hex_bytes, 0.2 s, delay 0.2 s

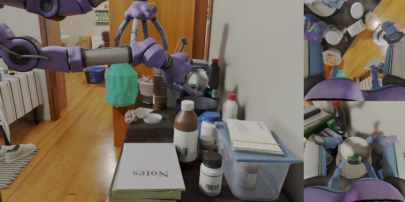R 185 219 993, 71 47 53, 16 62 -77, 103, tips 0 -60 179, 61 0 179, 0 62 179, -61 0 178. L -48 88 1079, 0 100 0, -22 0 -98, 195, tips 0 110 179, 110 0 179, 0 -110 179, -110 0 179. Camera 389, 0 30 95, 100 -1 0

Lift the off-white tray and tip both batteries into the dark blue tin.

8277D98448CE8DE7FD8CD800800800800800800800800800800800800800800800800800800000800800800800800800800800800800800800
